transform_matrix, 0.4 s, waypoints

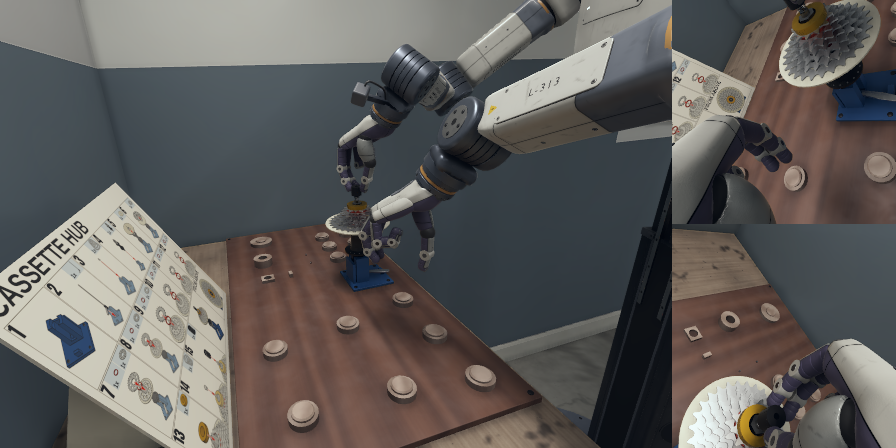R 539 16 1044, 1 -1 -100, 79 -61 1, 12, tips 14 32 124, 24 60 126, 6 57 125, -10 42 59, -22 41 53. L 462 178 963, 0 0 -100, -91 42 0, 61, tips 15 -8 124, 24 -85 125, 6 -85 125, -10 -40 66, -21 -39 60. Base. Camera 488 693 1210, 13 -93 -34, -99 -13 -5
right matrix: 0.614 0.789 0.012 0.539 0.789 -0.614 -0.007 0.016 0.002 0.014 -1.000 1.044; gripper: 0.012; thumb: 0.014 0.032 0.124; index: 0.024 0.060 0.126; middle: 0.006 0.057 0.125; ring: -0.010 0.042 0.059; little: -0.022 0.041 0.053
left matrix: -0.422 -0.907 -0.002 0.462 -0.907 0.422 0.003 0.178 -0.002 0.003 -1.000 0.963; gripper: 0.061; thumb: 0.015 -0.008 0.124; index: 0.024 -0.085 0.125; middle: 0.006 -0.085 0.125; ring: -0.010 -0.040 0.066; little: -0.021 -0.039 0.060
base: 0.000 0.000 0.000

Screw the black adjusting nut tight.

right matrix: 0.614 0.789 0.008 0.539 0.789 -0.614 -0.011 0.015 -0.004 0.013 -1.000 1.044; gripper: 0.011; index: 0.024 0.061 0.126; ring: -0.010 0.041 0.060; little: -0.021 0.041 0.053
left index: 0.023 -0.085 0.125; middle: 0.006 -0.085 0.126; ring: -0.010 -0.041 0.065; little: -0.022 -0.039 0.059
